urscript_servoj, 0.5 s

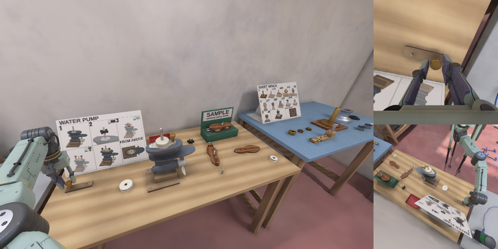R joints -57 93 86 43 -89 -95 -4, 788 408 837, 0 0 -100, -31 95 0, 31. Torso joints 618. Base. Head -14 29. Camera 244 -22 1374, 85 -21 -49, -24 -97 0
servoj([-1.0004, 1.6158, 1.5017, 0.7452, -1.5526, -1.6508, -0.0635])
rq_move(190)
set_torso([0.618])
set_base([0.000, 0.000, 0.0000])
set_head([-0.2463, 0.5117])

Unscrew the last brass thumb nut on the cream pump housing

servoj([-0.9844, 1.6731, 1.5079, 0.7231, -1.5937, -1.6889, -0.0262])
set_base([0.000, 0.000, -0.0001])
